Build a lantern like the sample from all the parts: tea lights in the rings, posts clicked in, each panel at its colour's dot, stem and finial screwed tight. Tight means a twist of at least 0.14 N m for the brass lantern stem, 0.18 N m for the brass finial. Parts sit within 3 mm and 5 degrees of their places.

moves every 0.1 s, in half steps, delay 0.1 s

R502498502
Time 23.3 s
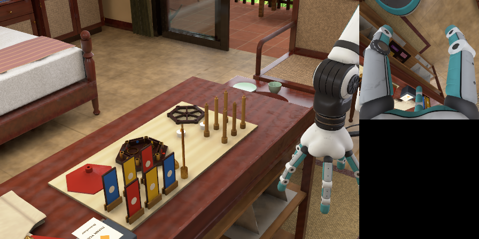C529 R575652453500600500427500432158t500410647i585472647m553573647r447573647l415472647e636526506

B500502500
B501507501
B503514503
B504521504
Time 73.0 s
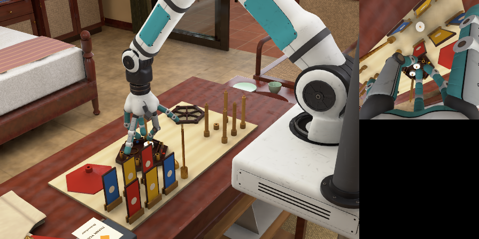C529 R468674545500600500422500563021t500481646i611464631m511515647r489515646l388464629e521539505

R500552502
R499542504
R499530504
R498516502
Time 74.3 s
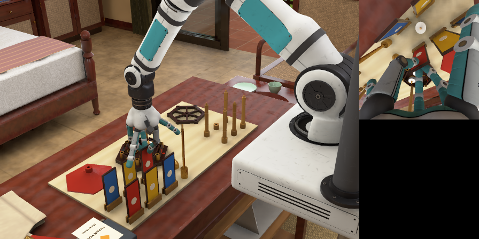C529 R469684544500600501422499563009t500487647i612464630m507510647r492510647l388464629e517545508

Rt500506499m495494501r504495499
Rt500501499m496496501r505494501
Rt500504497m496495495r503497497l500500501
Rt500509495i499500501m494492492r506493494l503501503
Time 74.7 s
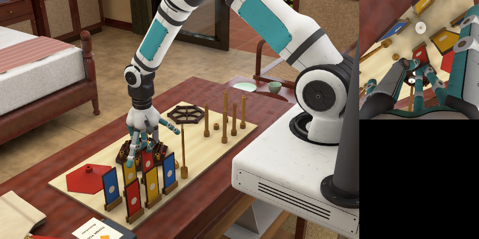C529 R469684544500600501422499563004t500489647i611464631m506507650r494507650l387463629e517545508

Rt500514492i496501504m491490489r508491490l506502505
Ri493502506m491490491l506502505
Ri493502506l506502505
Rt500511493i493502505l506502505
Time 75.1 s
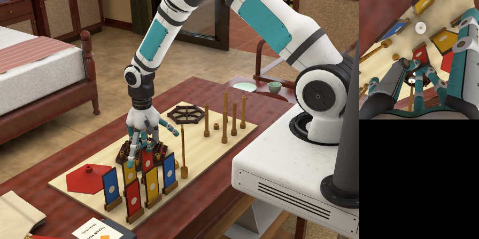C529 R469684544500600501422499563002t500491646i606466636m506507648r494507647l393465634e517545508

Ri495502504l506502505
Rl506502504
R497502504i496501503l506502504
R497492504i498501501l507502504
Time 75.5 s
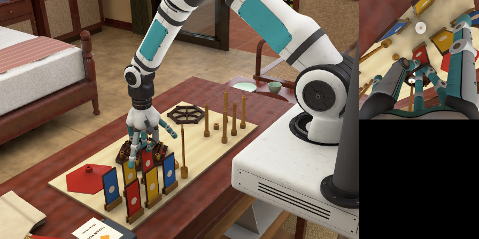C529 R469684544500600501422499563002t500491646i601467640m506507648r494508647l401468640e517545508

R497478504l507502504
R498470502
R498464502498498500500t500511494l505502503
R498450500498490500500
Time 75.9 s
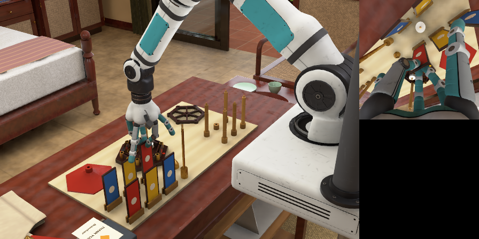C529 R468679544500600500422499562002t500491646i595469643m506507648r494508647l407470643e519542507

R497438495500482500500
R498438491500472500500
R498444489500466500500
R498452487498464498500
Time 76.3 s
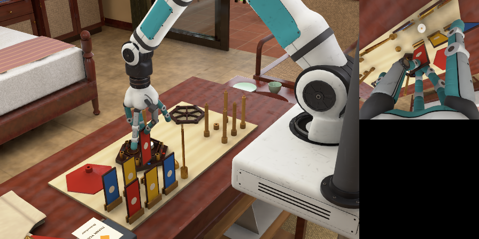C529 R468664542499600500411499546002t500491646i595470643m506507648r494508647l409471645e525533501

R496460487498462498500
R494466489500462500500
R496468487500464500500
R496472487500464500500
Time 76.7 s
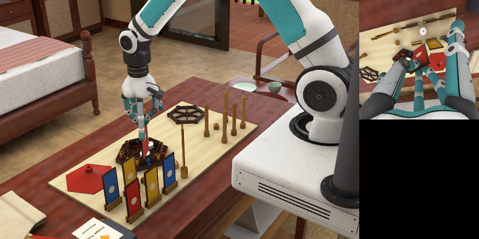C529 R468656539500600500402499522002t500491646i595470643m506507648r494508647l410471645e528530498

R496476487498464500500
R496478487498464498500
R498482489500462498500
R498484489500462500500
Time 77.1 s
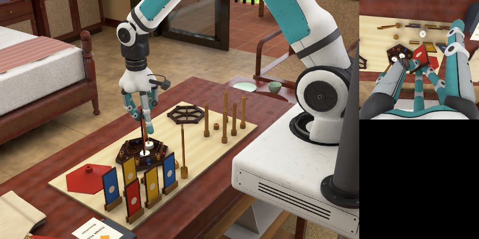C529 R468650536500600500400500494002t500491646i595470643m506507648r494508647l410471645e531527495

R496486487500464500500
R496490487498464500500
R496492487498464500500
R496496487500464500500
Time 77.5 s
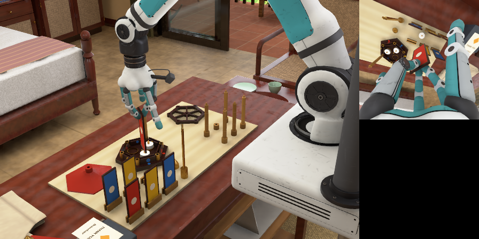C529 R468646532500600500406500466002t500491646i595470643m506507648r494508647l410471645e532525492

R496500487500462500500
R496504487500462500500
R496506489500464500500
R498512489500464500500
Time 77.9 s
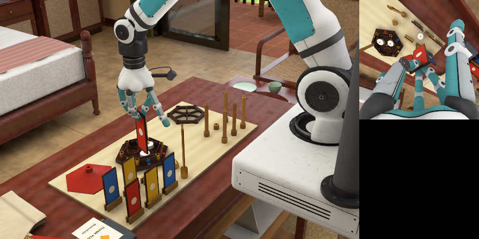C529 R467646528500600500421500438002t500491646i595470643m506507648r494508647l410471645e533524490

R498520487498464500500
R496530487498464500500
R496540487500462500500
R496562487500464500500t500511493m492490493r509491493
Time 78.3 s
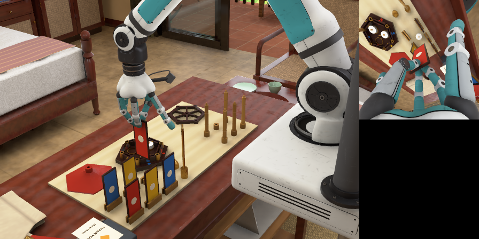C529 R467651526500600500439500421002t500491646i595470643m506507648r494508647l410471645e532525490

R498580489500468500500
R499588494500476500500
R498582498500486500500
R498562500
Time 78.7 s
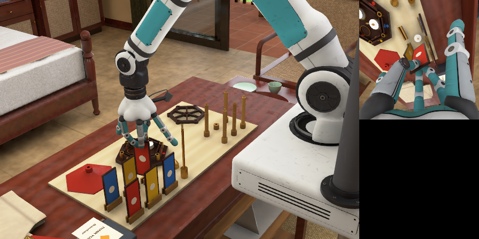C529 R467670523501600500458500409002t500492646i595470643m506508648r494508647l410471645e522532494

R498540502
R498520502
hold
R497502504500498500500
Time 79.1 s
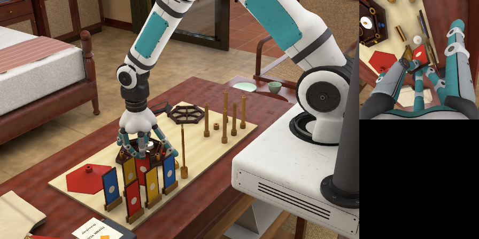C529 R467675523501600500459500409002t500492646i595470643m506508648r494508647l410471645e519535495

hold
hold
R500504502
hold
hold
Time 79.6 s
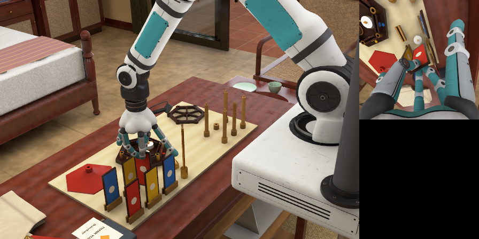C529 R467675523501600500459500409002t500492646i595470643m506508648r494508647l410471645e519535495

hold
R496514501498502500500
R496528501498504502500
R496536501498504502500
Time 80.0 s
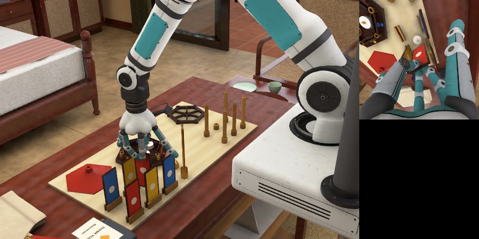C529 R467677522501600499458499409002t500492646i595470643m506508648r494508647l410471645e519536496

R497538504498502502500
R499526508
R502514513
R505506517
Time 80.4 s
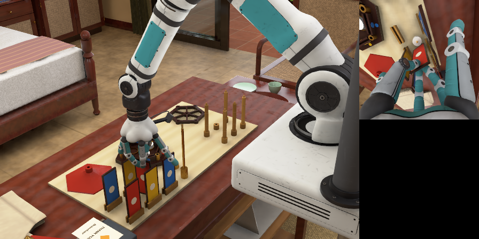C529 R467683523500600498457498410002t500492646i595470643m506508648r494508647l410471645e516540498

R508504524
R512502533
R515502539
R517502542500486500500
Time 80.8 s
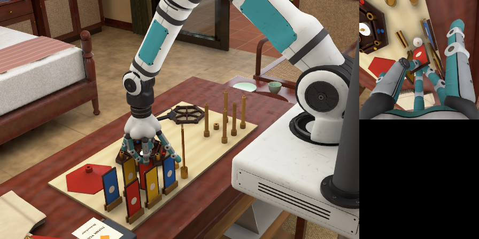C529 R470683529499600498457498410002t500492646i595470643m506508648r494508647l410471645e517540501

R519504540500476500500
R523504539500496498500
R527504540500520498500m491490492r509490492
R524502533500518500500
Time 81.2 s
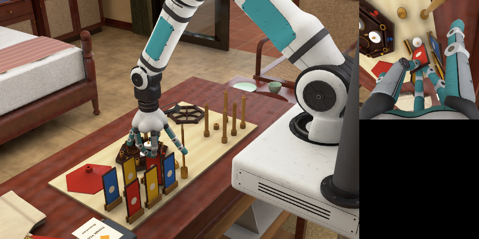C529 R475683537500600498462498408002t500492646i595470643m506508648r494508647l410471645e519540505

R518502524
R512504521
R509504520
R502504511
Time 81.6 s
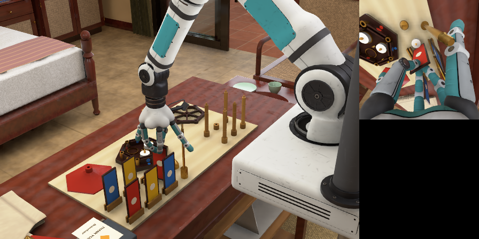C529 R479683542499600498457498410002t500492646i595470643m506508648r494508647l410471645e522540508

R496502499
hold
hold
hold
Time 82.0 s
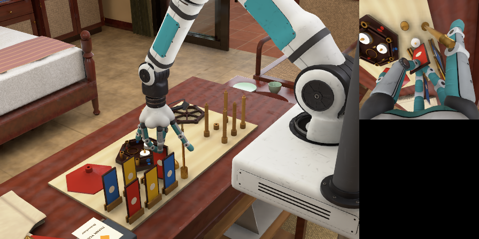C529 R479683542500600498457498410002t500492646i595470643m506508648r494508647l410471645e522540508

R498492502t500508496m493493495r507493494l501500500
R498480502t500506497m494495496r506494495
R497472504t501504498r506495496
R499468504498502500500i506498496m495496497r503495497l498499499
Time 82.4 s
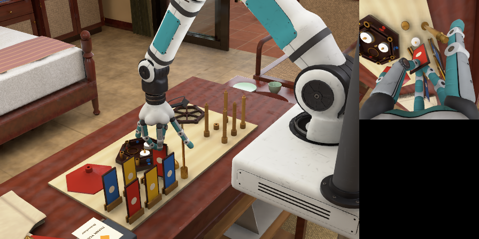C529 R479679542499600498457498410003t500491646i595470643m506508648r494508647l411471645e523538507

R499458508498506500500t501504498i507497495m496495496r503496497l495498498
R497450514500512500500t500503498i508497494l493498496
R496448524500522500500i508497494m496495497r503497498l493498496
R496454532500530498500i508497494m496496497l494498496
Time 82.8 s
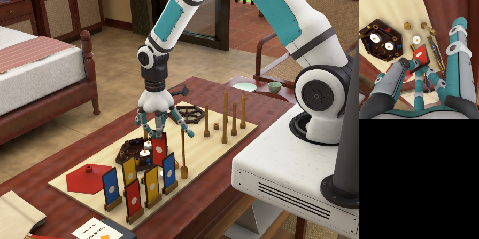C529 R479669544499600498451498413004t500491647i598468641m506508648r494508647l406469643e527533504

R495466538500534498500l494498496
R493476537500536500500t500503499i506498495l495498497
R495482538498536500500i505499496m497496498l496499497
R495488538500536500500l497499498
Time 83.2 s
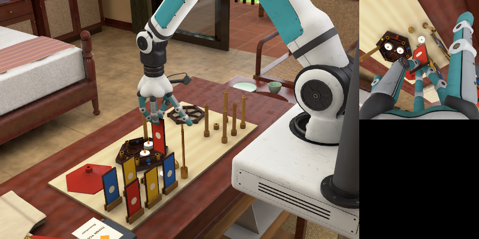C529 R478661552499600498427498431004t500490647i604466637m506508648r493508647l398467638e531532505

R495494536500536500500l498499498
R495498536500536500500
R495502538500536500500i503499497l498499499
R495506538500536500500
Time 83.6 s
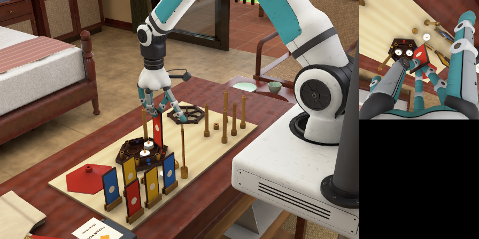C529 R478659559498600498411498454004t500490647i605466636m507508648r493508647l396466636e531534509

R495510538500536500500
R495514538500536500500
R495520538500536500500l498500498
R495524538500536500500i505498496
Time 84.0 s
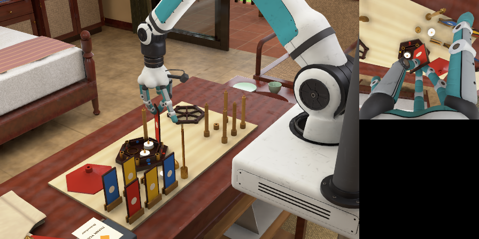C529 R477661566498600499403498477004t500490647i604467637m507508648r493508647l395466636e530537512

R495530538502536500500r502497498l499500499
R495538536500536500500l501500500
R494540533500532500500
R495540530500526500500l501500501
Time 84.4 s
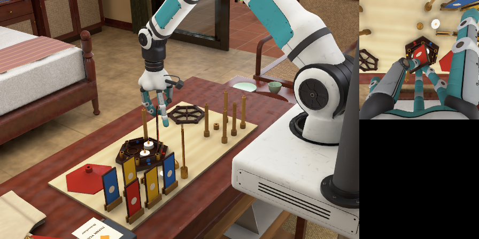C529 R477668574498600499400498504004t500490647i608465634m506508648r493508647l394466635e528543517

R496532522500520500500
R497524514502512500500
R499514508502506500500
hold
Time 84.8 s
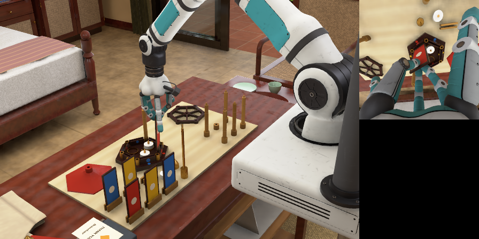C529 R476674577498600500401498517004t500490647i609465633m506508648r493508647l394466635e526548521

R497502504
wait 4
R497504504
R495506503498500498500
R495506503499500496500
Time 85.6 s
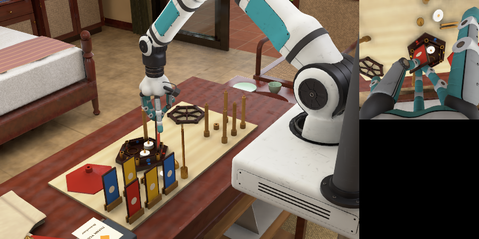C529 R476674577498600500402498518004t500490647i609465633m506508648r493508647l395466636e526548521

R496506501499498496500
R496506501499498496500
hold
hold
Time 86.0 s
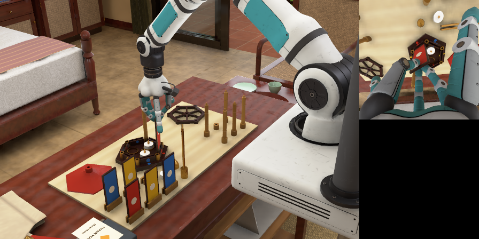C529 R476674577501600499401501517004t500490647i609465633m506508648r493508647l395466636e524550521

hold
hold
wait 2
R497504504500500498500
hold
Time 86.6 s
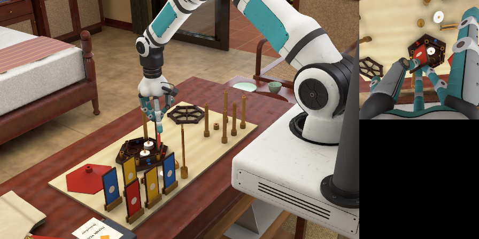C529 R476674577501600499401502517004t500490647i609465633m506508648r493508647l395466636e524550521

R498506502
R498506502
R498510502
R497512504
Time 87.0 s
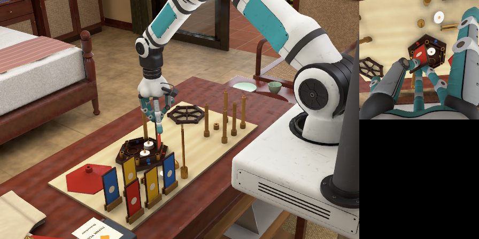C529 R476675577502600499401502517004t500490647i609465633m506508648r493508647l395466636e524550522

R497512504
R497512504
hold
hold
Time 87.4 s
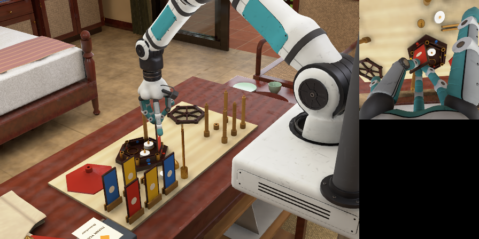C529 R476677577502600499401502517004t500490647i609465633m506508648r493508647l395466636e524551522

hold
R497510504
R497516504
R497520504
R497518504t500502499m497497498r502498499
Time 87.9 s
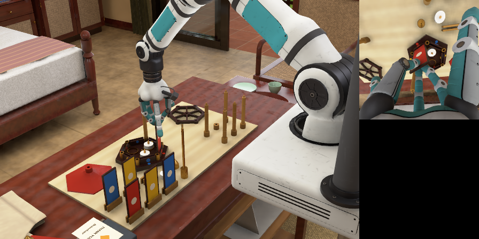C529 R476679577502600499401502517004t500490647i609465633m506508648r493508647l395466636e523553523

Rt500501500m499499500r501499500
Rt500499500m500501500r500501500
Rm500501500r500501500
Rt500499499m501501499r499501499
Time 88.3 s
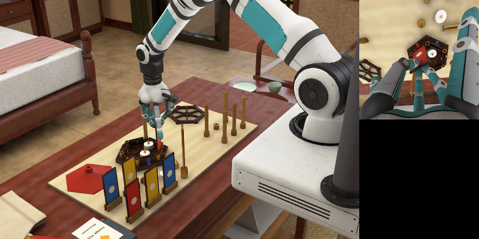C529 R476680577502600499401502517006t500489648i609465633m507508649r493509648l395466636e523553523

Rt500499500
Rt500497500m502502500r498503500
Rt500495500i501500499m503505500r497504500l498499498
Rt500496500i503499497m502504500r499503500l495498496
Rm501503499l494498495
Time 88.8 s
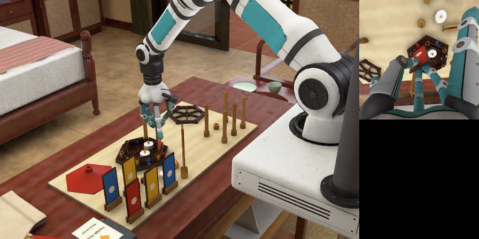C529 R476680577502600499401502517014t500485647i608465633m509511648r490512647l394465635e523553523

Rm500501499l495499496
Rt500500499
Rl499500499
Ri504499496
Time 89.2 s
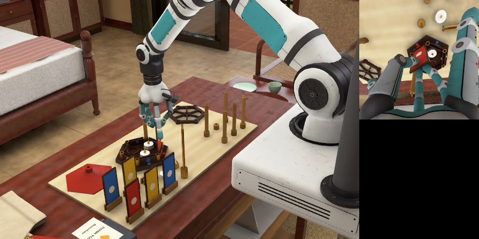C529 R476680577502600499401502517016t500484646i608465633m509513647r491513647l388464631e523553523

Rl499499499
Rl498499498
R497492504i502499498
R498478502500502500500t500498501m501501500r499502500
R498466500500504500500t500495501m503504500r497505500
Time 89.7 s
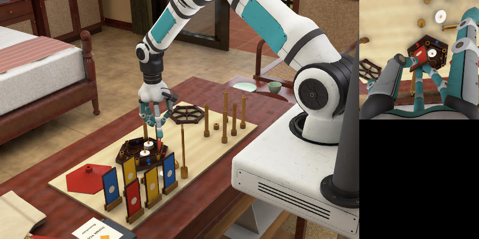C529 R476678577502600500401502517016t500484646i608465633m509513647r491513647l387463629e523553523

R498458498500506500500t500492500i504499496m505507500r495507500
R499452492498518500500t500490500m506509500r493509500
R501452484498530500500t500490500m506509500r494508500
R502460480498534500500t500493500i502499498
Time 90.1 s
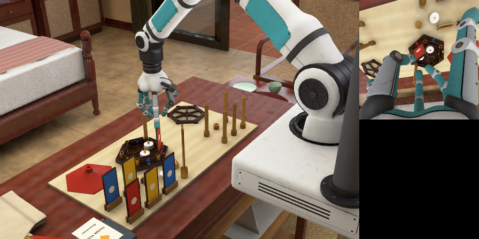C529 R476668575501600499404502527034t500475647i608465633m514520647r485520647l387463629e526546519

R502468480498536500500
R502474480496536499500
R500476480496536499500
R502482478498538500500i504499496
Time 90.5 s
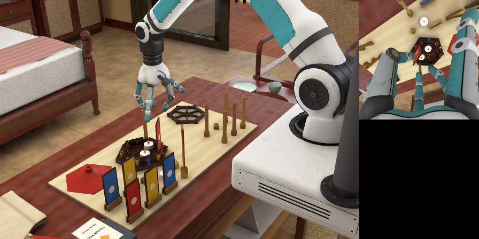C529 R477660570501600497415502552044t500469647i608465634m518525647r483524647l387463629e528540515

R502486478498538500500
R504490478496536499500i503499498
R502492480496536499500i505498496
R502494480498538500500i504499496
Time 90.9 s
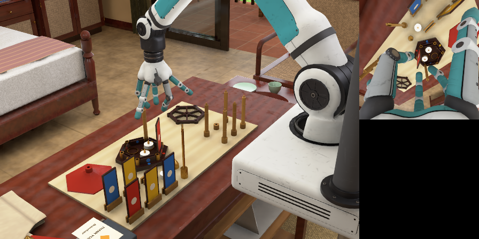C529 R478657564500600495436504577044t500469647i610464632m518525647r483524647l387463629e531535511

R502496480498538498500i503499497
R502502478496536497500
R502506478496536499500i504499496
R502508478498536500500i503499497
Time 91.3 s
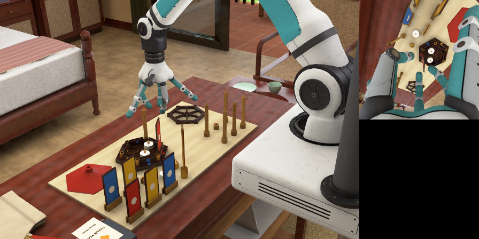C529 R479656558499600494460506592044t500469647i611464631m518525647r483524647l387463629e532533508

R502512478498536498500i503499497
R502520478496536497500
R502526480496536497500
R502536480496536497500
